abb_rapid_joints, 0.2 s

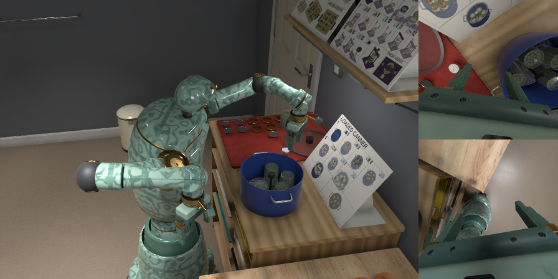R joints 66 136 -38 141 -87 102 -168, 230 -420 195, 0 0 -100, -48 -88 0, 110. L joints 120 32 -93 88 145 -119 73, 546 154 182, -1 -1 -100, -41 -91 1, 70. Torso joints 231. Base. Camera 447 -1263 1100, -16 82 -54, 98 18 -1
T_ROB_R: MoveAbsJ [65.7,136.0,-37.5,140.8,-87.0,101.7,-167.6], vmax, fine, tool0;
T_ROB_R: g_MoveTo 110.0;
T_ROB_L: MoveAbsJ [120.3,31.6,-93.4,88.3,145.4,-118.5,72.8], vmax, fine, tool0;
T_ROB_L: g_MoveTo 70.1;
Set_torso [231.2];
Set_base [0.0,0.0,0.0];

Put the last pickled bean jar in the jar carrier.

T_ROB_R: MoveAbsJ [66.0,136.2,-37.4,141.0,-86.9,101.7,-167.5], vmax, fine, tool0;
T_ROB_L: MoveAbsJ [120.3,31.8,-93.4,88.6,145.4,-118.5,72.9], vmax, fine, tool0;
Set_base [14.4,-15.5,2.7];
